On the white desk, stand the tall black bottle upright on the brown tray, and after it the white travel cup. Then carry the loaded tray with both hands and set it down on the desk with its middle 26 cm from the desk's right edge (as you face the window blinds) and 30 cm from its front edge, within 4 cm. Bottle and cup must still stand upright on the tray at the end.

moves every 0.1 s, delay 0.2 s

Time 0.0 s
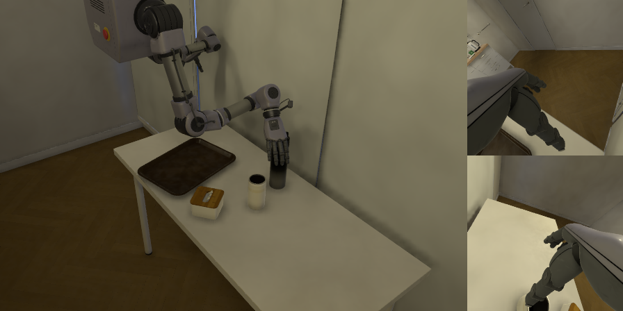C534 R543728588510599501514500401096t515488623i526605624m505606625r484606622l460602603e461689577 L443728780506600506600494503096t515512623i526395624m505394625r484394622l460398603e414677715

hold
L500501500
L501505499498502498500
L503511498496506495500
L505518497494510491500
L508525495492514488500
L511531493491518484500
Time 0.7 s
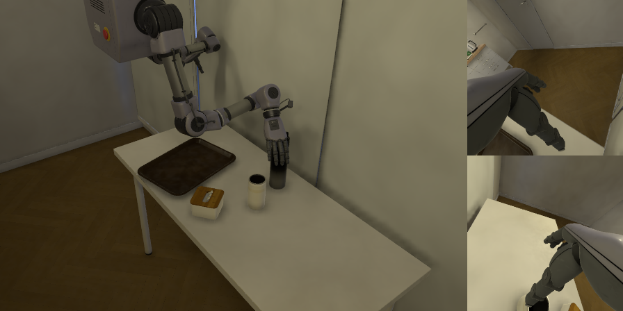C534 R543728588510599501514500401096t515488623i526605624m505606625r484606622l460602603e461689577 L444731779511599502599489498096t515512623i526395624m505394625r484394622l460398603e412678715

L514534490490521480500
L516535487491524476500
L518534483492527473500
L519529480494528470500
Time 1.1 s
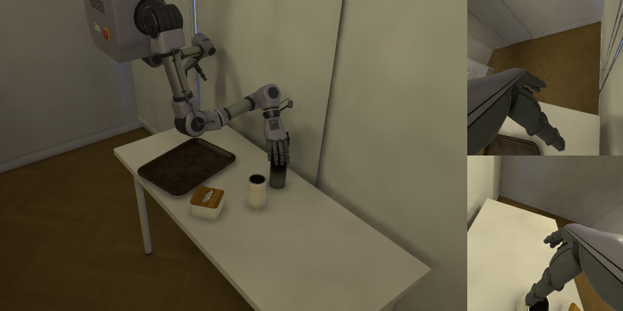C534 R543728588510599501514500401096t515488623i526605624m505606625r484606622l460602603e461689577 L450744775533593483590463475096t515512623i526395624m505394625r484394622l460398603e405682713

L521524478497528467500
L520516477501527464500
L518508477506525462500
L513499478511522461500
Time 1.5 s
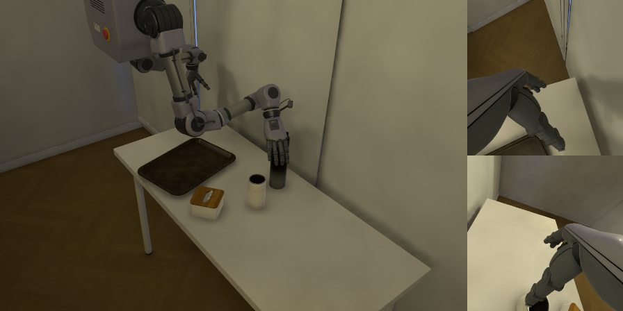C534 R543728588510599501514500401096t515488623i526605624m505606625r484606622l460602603e461689577 L460755766558571459550430450096t515512623i526395624m505394625r484394622l460398603e392687709

L508491481515517462500
L502484486519512463500
L495479491522506466500
L486477496524499471500
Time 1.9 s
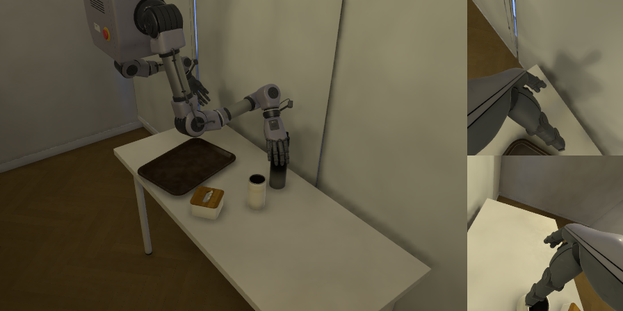C534 R543728588510599501514500401096t515488623i526605624m505606625r484606622l460602603e461689577 L466752757574542448491429430096t515512623i526395624m505394625r484394622l460398603e374690703

L478477501524492476500
L471479505524487481500
L464483509522483488500
L459489510520480495500e461489489
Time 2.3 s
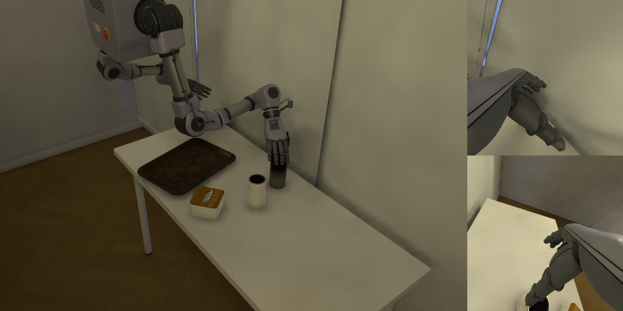C534 R543728588510599501514500401096t515488623i526605624m505606625r484606622l460602603e461689577 L460742756589526463473465410096t515512623i526395624m505394625r484394622l460398603e355688698

L455494509517478500500e464487489
L453499507513478506500
L453504505509479510500
L454508502505481513500
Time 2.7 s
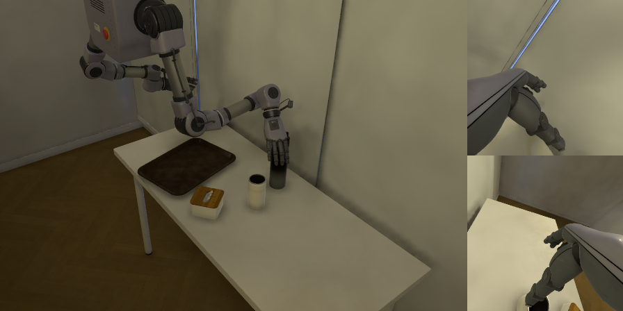C534 R543728588510599502514500401096t515488623i526605624m505606625r484606622l460602603e461689577 L443739761596528498500493400096t515512623i526395624m505394625r484394622l460398603e340683693

L457510497502484514500
L460511495500487514500
L463512493499489514500
L470511492498491513500
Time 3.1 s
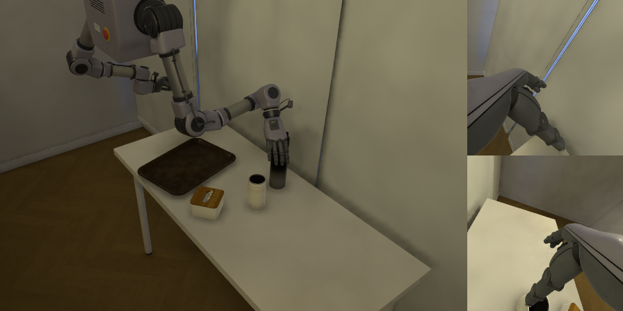C534 R543728588510599502514500401096t515488623i526605624m505606625r484606622l460602603e461689577 L423743762586545524526502403096t515512623i526395624m505394625r484394622l460398603e330677691

L476509493498494511500
L483506495498496508500
L491503497499498504500
L497501499
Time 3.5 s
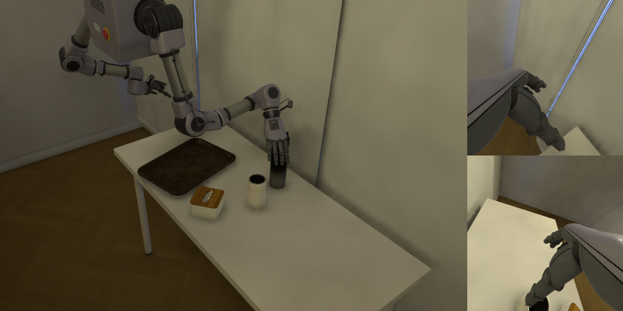C534 R543728588510599501514500401096t515488623i526605624m505606625r484606622l460602603e461689577 L410748760573560532536505407096t515512623i526395624m505394625r484394622l460398603e325674689

hold
hold
hold
B499498497
B496491489
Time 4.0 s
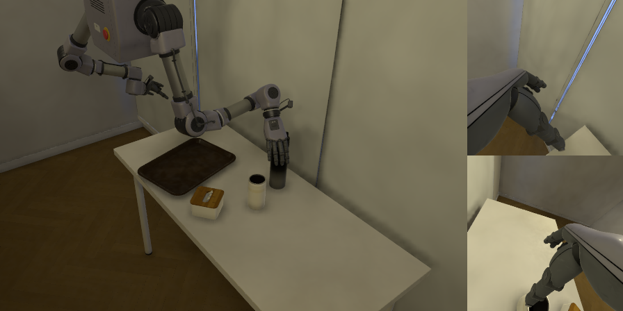C534 R543728588510599501514500401096t515488623i526605624m505606625r484606622l460602603e461689577 L409748759572562532537506407096t515512623i526395624m505394625r484394622l460398603e325674689

B491481477
B485471464
L501501497 B480463452
B476455441
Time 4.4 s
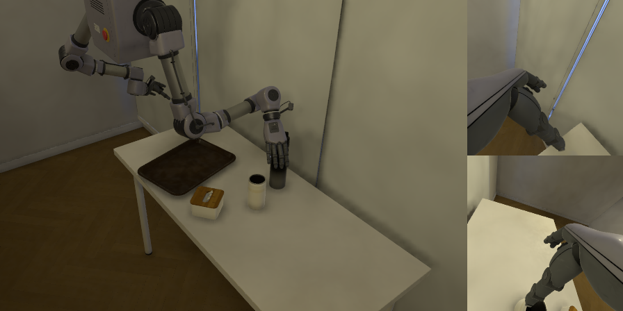C534 R542728577510599501510500400096t515488623i526605624m505606625r484606622l460602603e459689566 L415748754573562529533506406096t515512623i526395624m505394625r484394622l460398603e329674686

B473449435
B469444428
B467442424
B466440422
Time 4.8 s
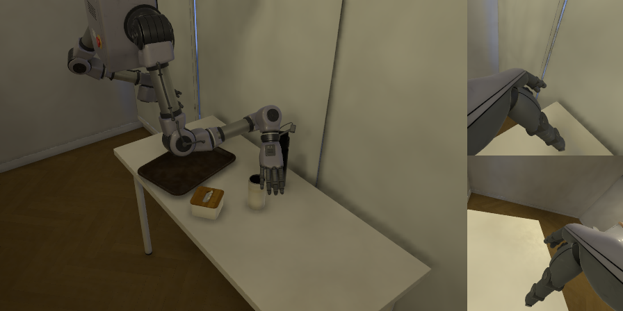C534 R533728531511599499492500400096t515488623i526605624m505606625r484606622l460602603e448689533 L439748727577562516516506401096t515512623i526395624m505394625r484394622l460398603e343674675

B466439420
B467440422
B469444427
B472448433
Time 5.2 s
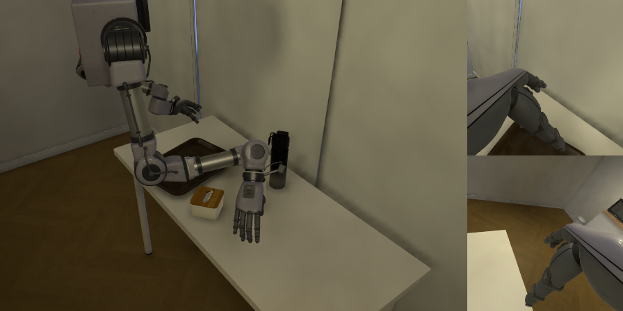C534 R509727474510599497470500405096t515488623i526605624m505606625r484606622l460602603e427689496 L462748687579562498494505400096t515512623i526395624m505394625r484394622l460398603e357674659

B475455441
B480463452
B485471462
B491481475
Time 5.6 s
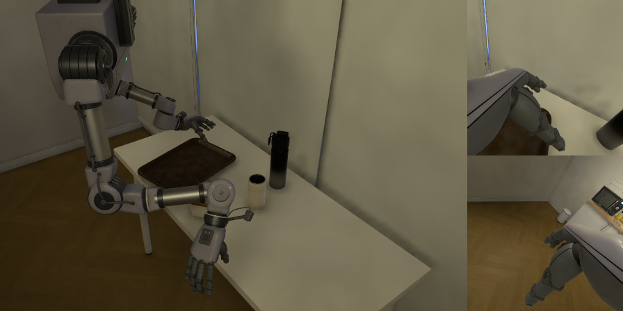C534 R480727434509599495453500412096t515488623i526605624m505606625r484606622l460602603e405689472 L473748652577562484475505403096t515512623i526395624m505394625r484394622l460398603e365674644

L501499502500500500500 B496490488
hold
hold
hold
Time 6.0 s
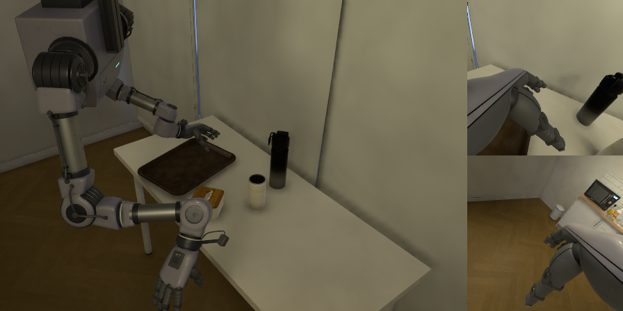C534 R468728421509599495447500415096t515488623i526605624m505606625r484606622l460602603e399689466 L476748639576562479469505405096t515512623i526395624m505394625r484394622l460398603e366674640

hold
hold
hold
L510500498500498500500
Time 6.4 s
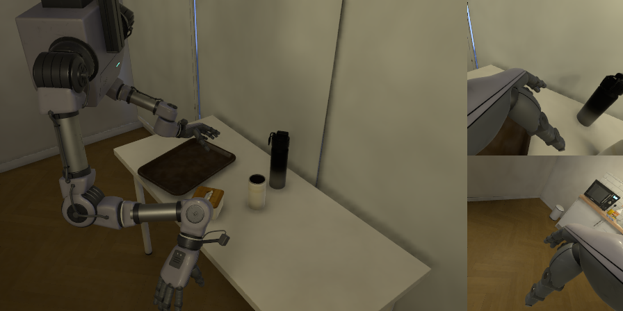C534 R469728422509599494447500415096t515488623i526605624m505606625r484606622l460602603e399689466 L476748640576562479469505405096t515512623i526395624m505394625r484394622l460398603e366674640

L521500495499496500500
L535499491499494499500
L543499489499492499500
L547499487498491499500
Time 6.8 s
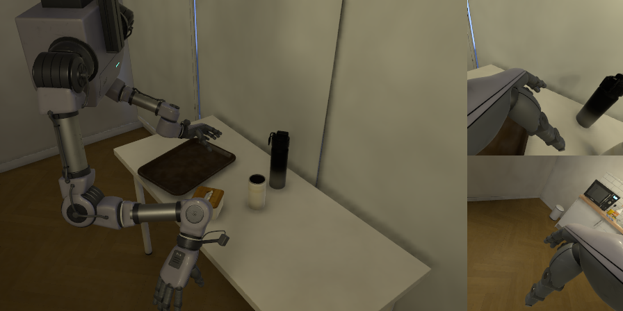C534 R469728422509599494447500415096t515488623i526605624m505606625r484606622l460602603e399689466 L481748639577562481473505404096t515512623i526395624m505394625r484394622l460398603e372679636

L548499487498491499500
L548499488498491499500
L549499488498490500500
L547499488499491500500
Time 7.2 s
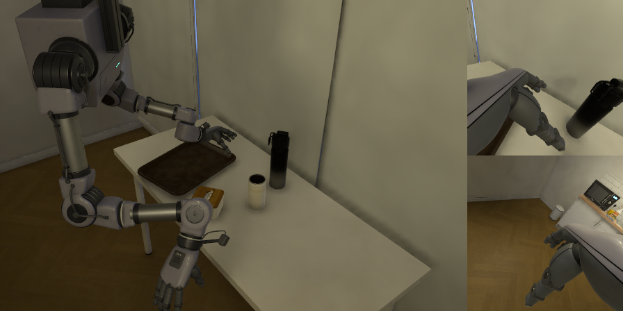C534 R469728422509599494447500415096t515488623i526605624m505606625r484606622l460602603e399689466 L501748634580560490485503401096t515512623i526395624m505394625r484394622l460398603e388688625

L545499488499492499500
L535499491499493499500
L524499494499495500500
L512500497
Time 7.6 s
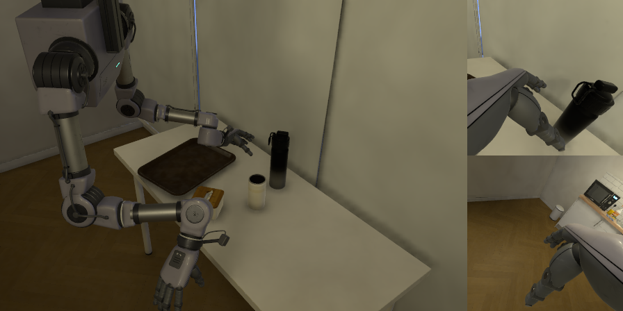C534 R469728422509599494447500415096t515488623i526605624m505606625r484606622l460602603e399689466 L521747629581559499498501400096t515512623i526395624m505394625r484394622l460398603e407691614

L503500499500499500500
hold
hold
hold
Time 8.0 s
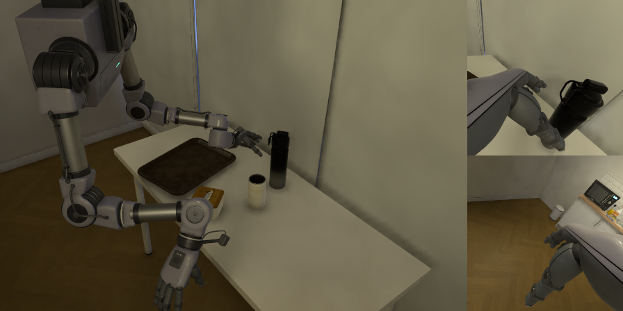C534 R469728422509599494447500415096t515488623i526605624m505606625r484606622l460602603e399689466 L525747628581559501502500400096t515512623i526395624m505394625r484394622l460398603e411691612

hold
L500500501
hold
L500500501
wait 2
L510505500t500497501i500503501m500503500r500504500l501502501
L520510500t500496501i500505501m500505500r500505500l501503502
